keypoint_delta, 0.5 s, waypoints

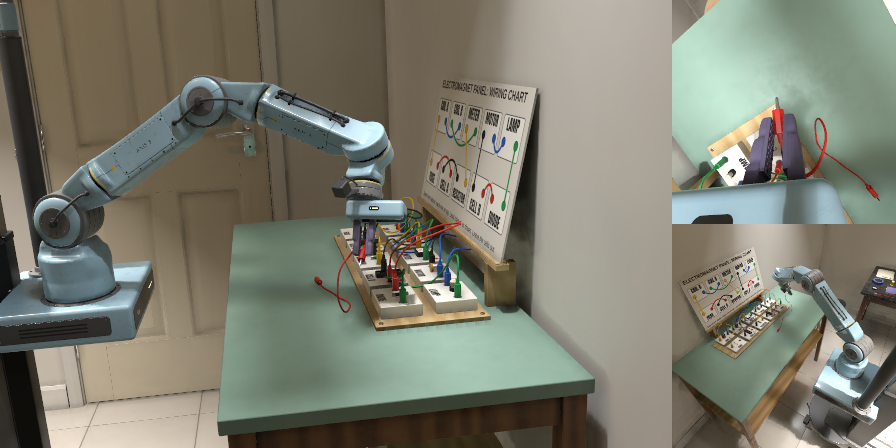R 24 354 1178, -13 87 -48, -97 0 25, 11. Base. Camera 1304, -1 25 97, 100 6 0

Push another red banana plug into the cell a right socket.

R483440645492528583520528593
